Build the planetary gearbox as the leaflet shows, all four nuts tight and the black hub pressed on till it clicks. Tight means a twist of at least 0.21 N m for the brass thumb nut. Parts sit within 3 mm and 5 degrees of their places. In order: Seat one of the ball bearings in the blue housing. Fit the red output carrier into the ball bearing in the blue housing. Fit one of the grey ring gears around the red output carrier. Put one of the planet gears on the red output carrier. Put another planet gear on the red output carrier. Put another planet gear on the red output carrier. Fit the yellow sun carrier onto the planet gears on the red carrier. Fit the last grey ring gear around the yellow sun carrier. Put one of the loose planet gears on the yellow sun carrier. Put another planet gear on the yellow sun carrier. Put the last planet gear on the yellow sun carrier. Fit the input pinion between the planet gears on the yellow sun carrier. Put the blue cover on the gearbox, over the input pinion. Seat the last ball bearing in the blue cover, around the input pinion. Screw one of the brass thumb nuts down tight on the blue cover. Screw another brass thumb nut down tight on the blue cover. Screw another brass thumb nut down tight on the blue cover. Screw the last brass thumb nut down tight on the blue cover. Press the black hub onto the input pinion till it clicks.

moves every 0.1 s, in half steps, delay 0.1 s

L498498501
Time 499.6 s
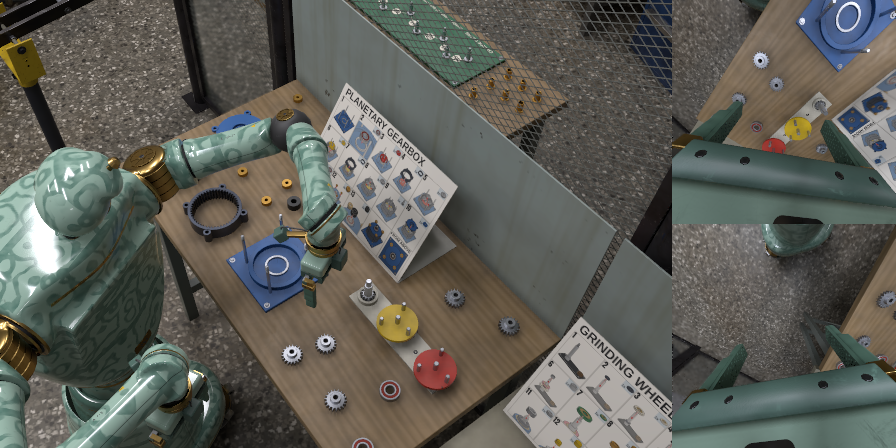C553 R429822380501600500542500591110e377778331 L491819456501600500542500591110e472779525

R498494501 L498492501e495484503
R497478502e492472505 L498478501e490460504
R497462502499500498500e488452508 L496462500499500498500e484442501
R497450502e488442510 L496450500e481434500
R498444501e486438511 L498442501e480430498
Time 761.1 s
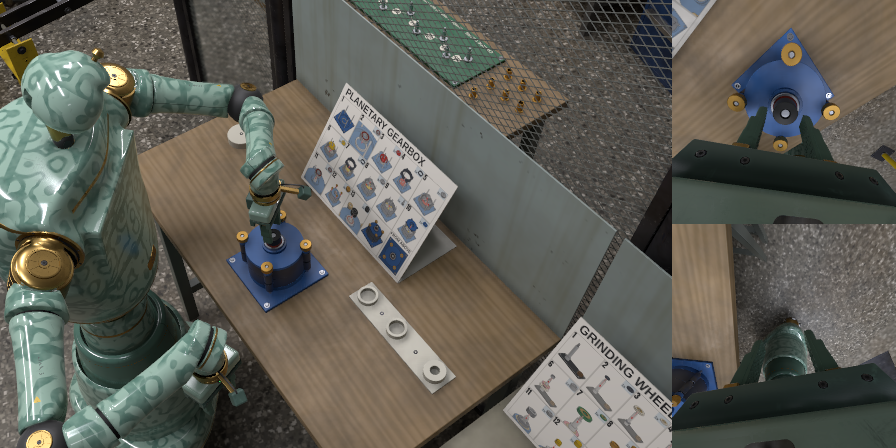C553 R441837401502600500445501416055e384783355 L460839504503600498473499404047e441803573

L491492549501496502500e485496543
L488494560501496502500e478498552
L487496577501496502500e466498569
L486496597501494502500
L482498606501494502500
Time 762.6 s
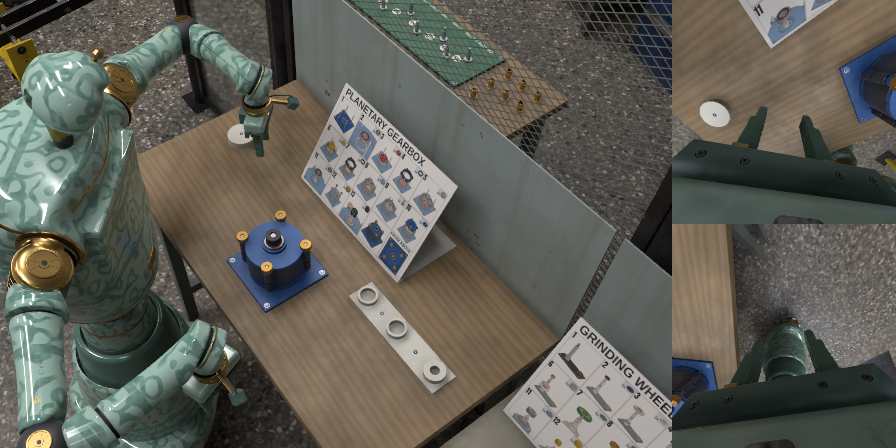C553 R441837401502600500445501416055e384784355 L450837569502600499485499401047e400792622

hold
hold
hold
hold
hold
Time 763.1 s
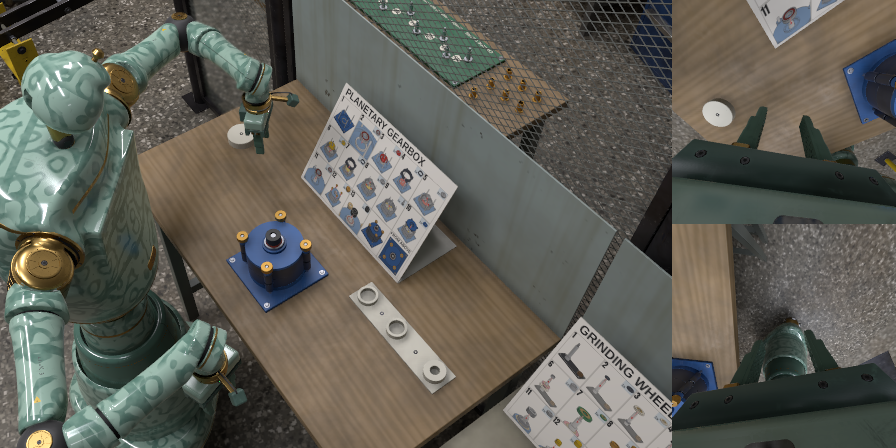C553 R441837401502600500445501416055e384784355 L450837571502600499486499401047e399792623

hold
hold
hold
hold
hold
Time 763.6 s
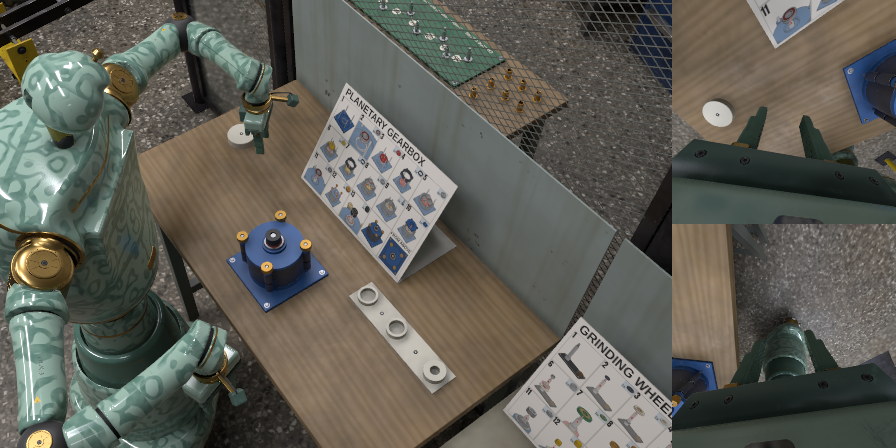C553 R441837401502600500445501416055e384784355 L450837571502600499486499401047e399792623

done
